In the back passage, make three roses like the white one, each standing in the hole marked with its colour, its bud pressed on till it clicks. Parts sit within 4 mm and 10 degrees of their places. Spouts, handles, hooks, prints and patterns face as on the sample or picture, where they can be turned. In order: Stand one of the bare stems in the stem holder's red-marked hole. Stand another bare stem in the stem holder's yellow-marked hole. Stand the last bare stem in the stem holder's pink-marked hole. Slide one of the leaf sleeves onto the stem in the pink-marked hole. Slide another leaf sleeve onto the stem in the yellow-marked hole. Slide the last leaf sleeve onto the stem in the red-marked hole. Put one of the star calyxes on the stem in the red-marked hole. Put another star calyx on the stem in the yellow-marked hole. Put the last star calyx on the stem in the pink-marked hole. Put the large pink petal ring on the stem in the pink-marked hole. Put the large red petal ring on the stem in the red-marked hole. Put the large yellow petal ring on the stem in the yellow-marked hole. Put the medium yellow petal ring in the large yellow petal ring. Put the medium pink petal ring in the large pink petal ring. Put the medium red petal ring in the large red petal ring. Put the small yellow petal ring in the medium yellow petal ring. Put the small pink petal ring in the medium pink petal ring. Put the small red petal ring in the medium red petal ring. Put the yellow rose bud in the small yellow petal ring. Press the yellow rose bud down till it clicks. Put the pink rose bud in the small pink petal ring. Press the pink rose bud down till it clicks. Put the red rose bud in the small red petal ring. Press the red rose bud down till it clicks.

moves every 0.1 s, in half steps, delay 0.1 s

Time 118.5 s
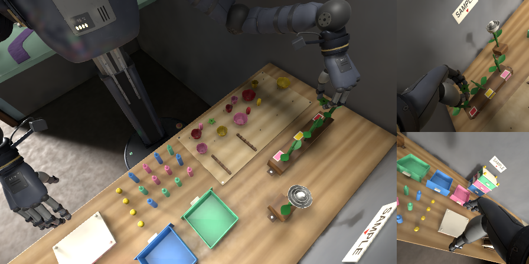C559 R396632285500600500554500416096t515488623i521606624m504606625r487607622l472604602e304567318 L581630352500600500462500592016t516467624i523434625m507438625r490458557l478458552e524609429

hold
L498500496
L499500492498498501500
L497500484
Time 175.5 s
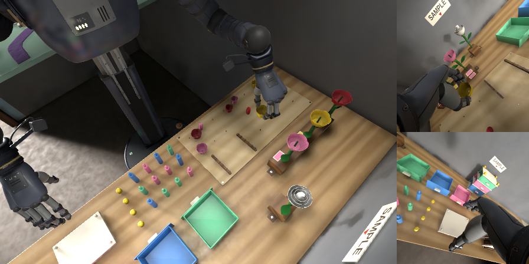C559 R396632285500600500554500416096t515488623i521606624m504606625r487607622l472604602e304567318 L542643356500600500456500590034t515478624i524429625m507429625r490459557l479459552e507623450

L593452491500520500500
L593452491500520500500
L591452492500520500500
L585458494499516498500
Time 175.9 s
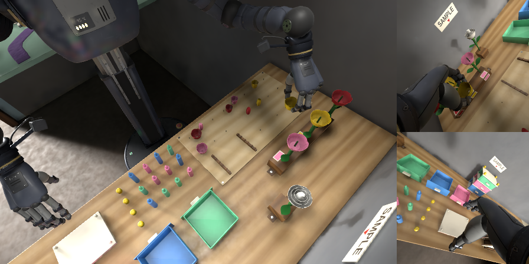C559 R396632285500600500554500416096t515488623i521606624m504606625r487607622l472604602e304567318 L565632355499600500473499596034t515478624i524429625m507429625r490458556l478458551e523610442

L576470494499510498500
L564482495500506500500
L551490497
L536496497
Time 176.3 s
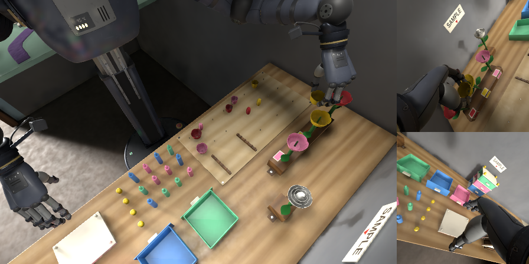C559 R396632285500600500554500416096t515488623i521606624m504606625r487607622l472604602e304567318 L578627354499600500478500598034t515478624i524429625m507429625r490458556l478458551e528604436

L525500497
L517500499
L513500499
L508500499
